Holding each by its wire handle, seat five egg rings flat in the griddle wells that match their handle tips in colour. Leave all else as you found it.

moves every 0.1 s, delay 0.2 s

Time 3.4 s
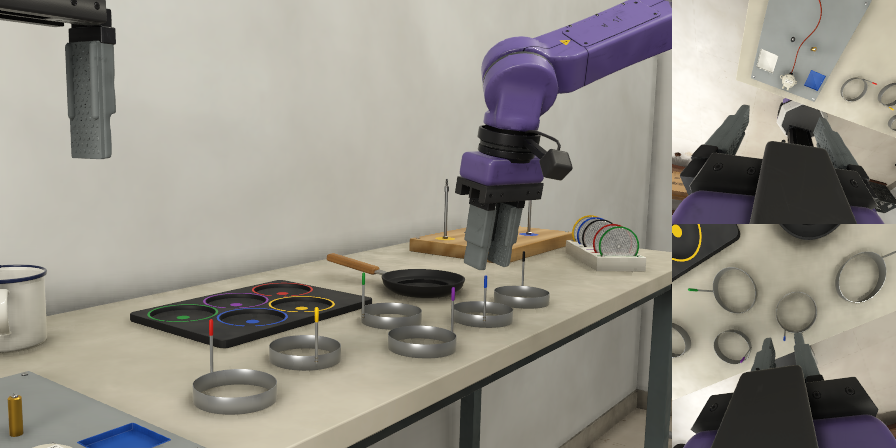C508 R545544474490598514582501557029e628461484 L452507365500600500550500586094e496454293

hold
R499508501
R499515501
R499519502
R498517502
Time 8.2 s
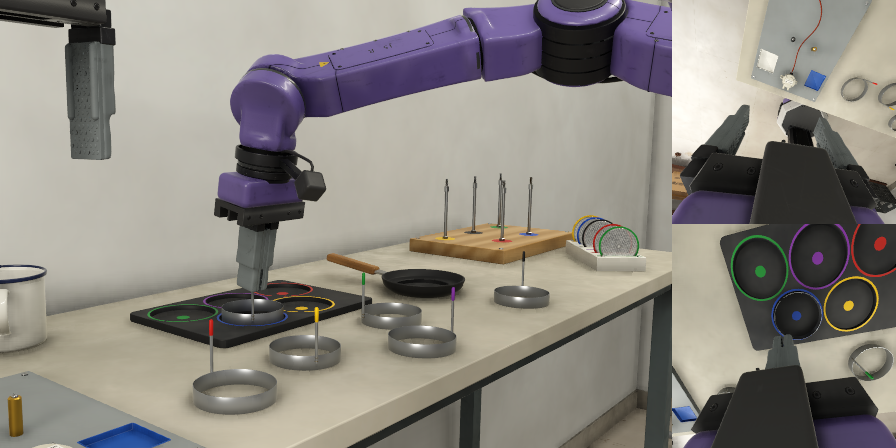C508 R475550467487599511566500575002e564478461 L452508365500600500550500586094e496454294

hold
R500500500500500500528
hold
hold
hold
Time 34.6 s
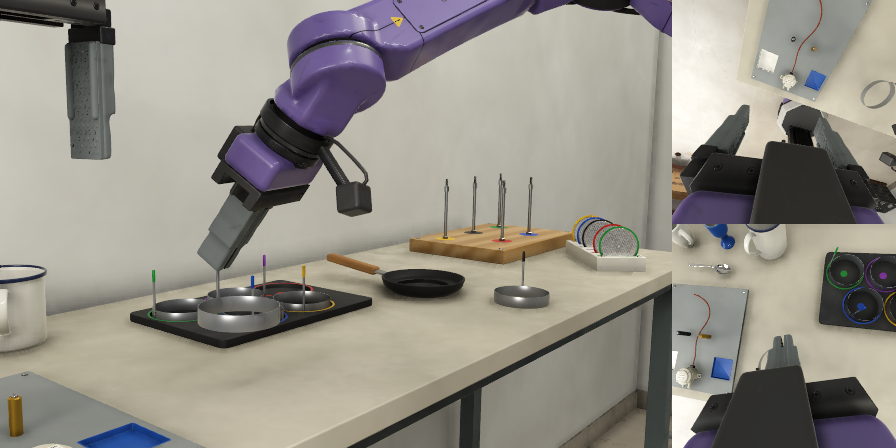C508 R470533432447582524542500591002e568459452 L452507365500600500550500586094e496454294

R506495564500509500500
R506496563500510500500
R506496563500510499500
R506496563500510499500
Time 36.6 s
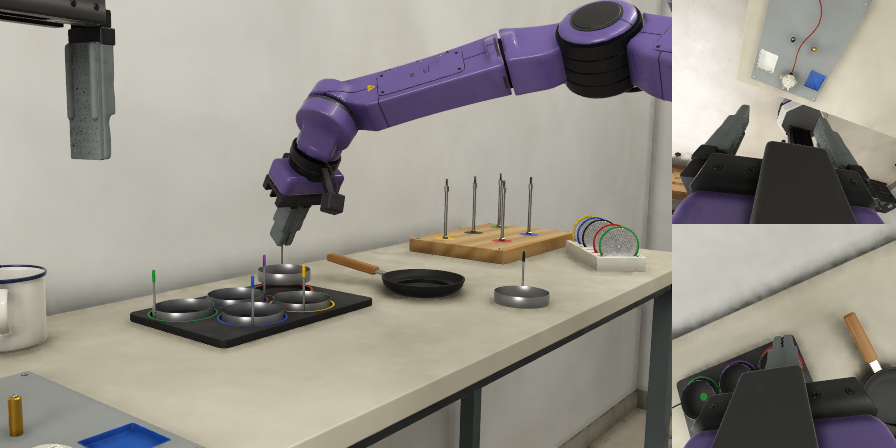C508 R479545525466582546581500559002e576480474 L452508365500600500550500586094e496454294

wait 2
R500501499
R500503499
R499505499
R499506500
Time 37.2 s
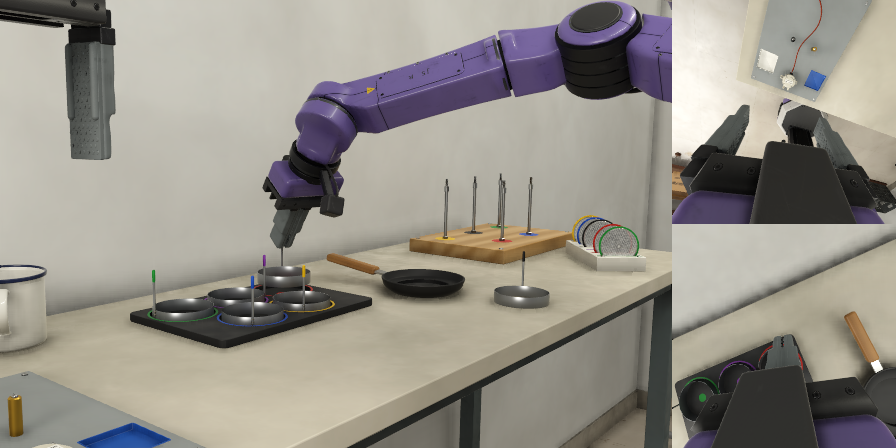C508 R479545525466582546581500559002e576481474 L452508365500600500550500586094e496454294

R499505500
R500505500
R500505500
R500506500
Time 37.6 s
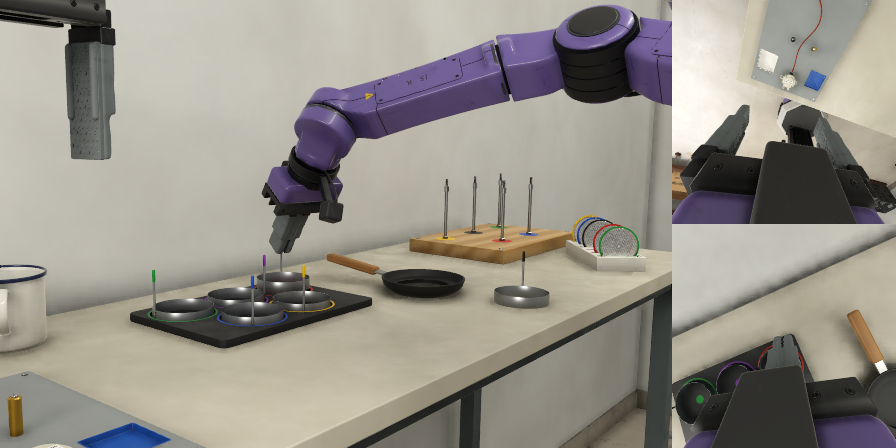C508 R479548525466582546581500559002e575482474 L452508365500600500550500586094e496454294

R500505500
hold
hold
hold
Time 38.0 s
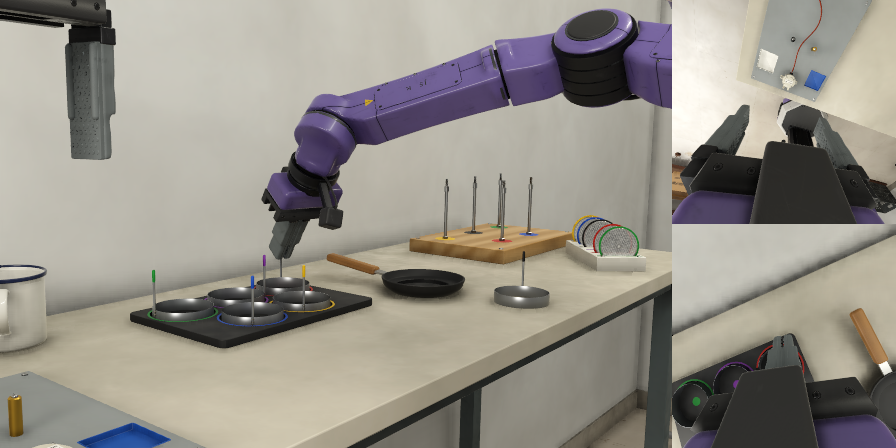C508 R479550525466582546581500559002e575483474 L452508365500600500550500586094e496454294

hold
R500501500500500500528
hold
hold
hold
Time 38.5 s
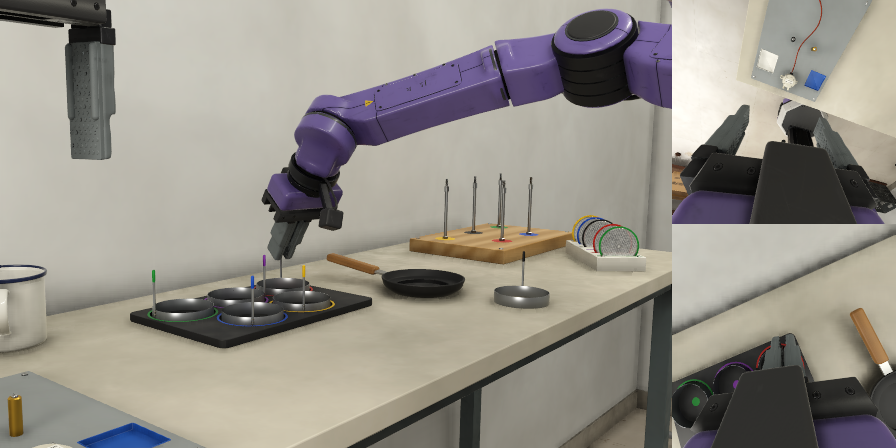C508 R479550525466582546581500559023e575483474 L452508365500600500550500586094e496454294

R502495498
R504487496
R510476491499500499530
R517467486498500499500
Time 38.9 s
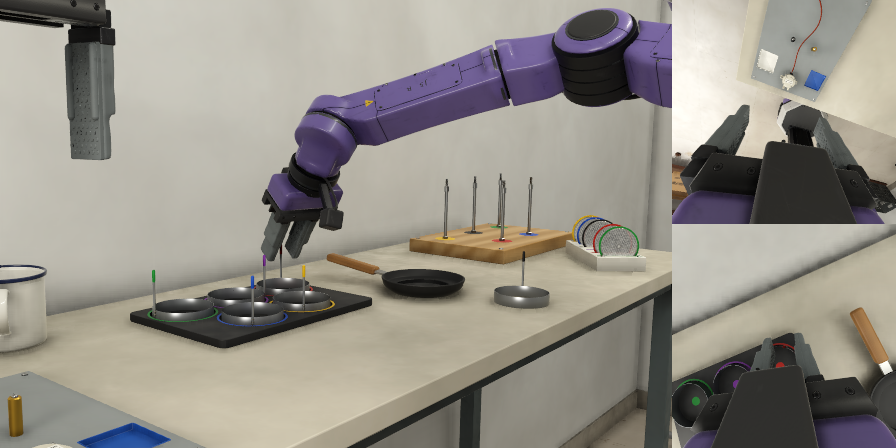C508 R479549524466582546581500559030e575483474 L452508365500600500550500586094e496454294

R525464480497500498500
R530464477496500497500
R533466476495500496500
R534469476495500496500
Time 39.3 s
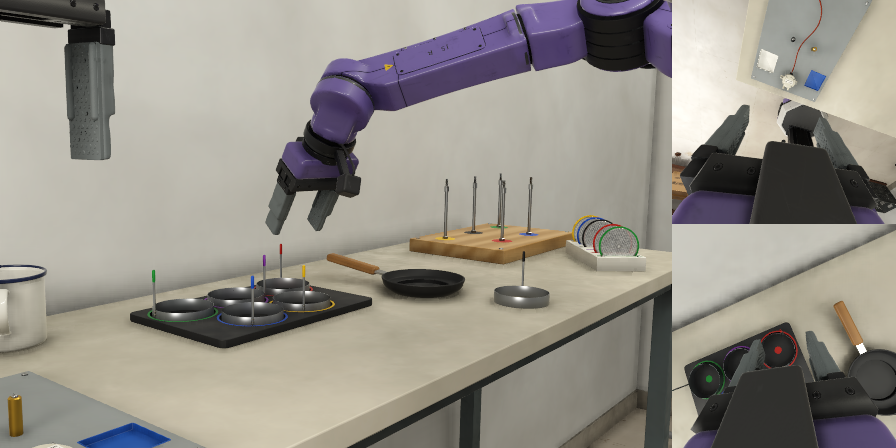C508 R486537519467583545581500559060e582472476 L452508365500600500550500586094e496454294

R530474478496500496500
R524479483497500497500
R516486489e513486498
R508493494498500499500
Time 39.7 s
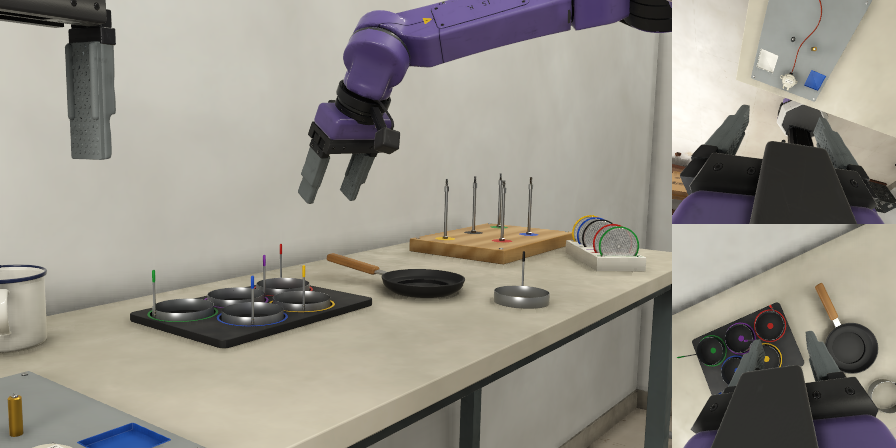C508 R498526510470587540581500559060e594461478 L452507365500600500550500586094e496454294

R503498498
R501500500
hold
hold
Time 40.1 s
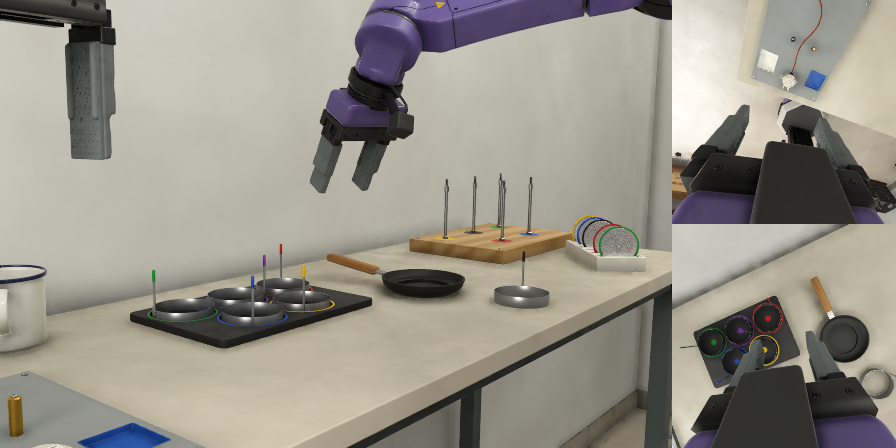C508 R501524508471588539581500559060e598458477 L452508365500600500550500586094e496453294

hold
hold
hold
hold
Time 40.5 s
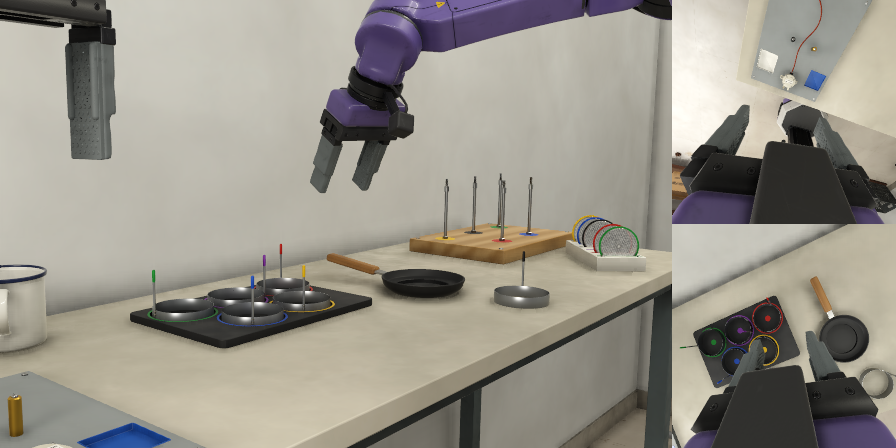C508 R501524508471588539581500559060e598458478 L452507365500600500550500586094e496453294

hold
hold
hold
hold
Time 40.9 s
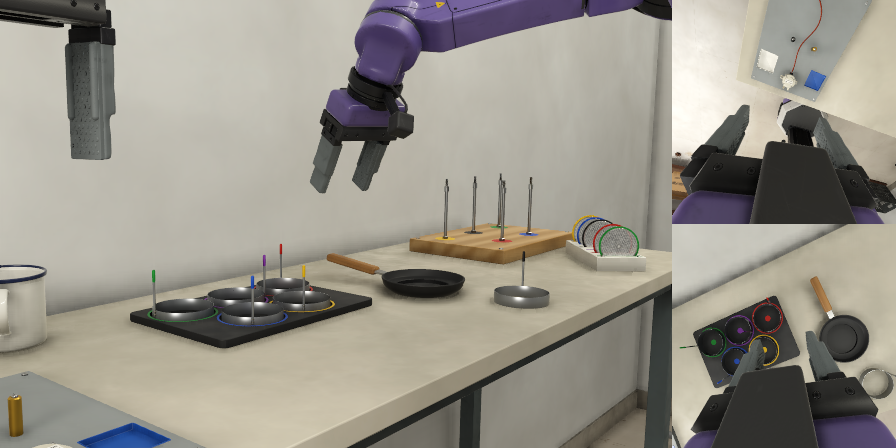C508 R501524508471588539581500559060e598458478 L452508365500600500550500586094e496453294

done
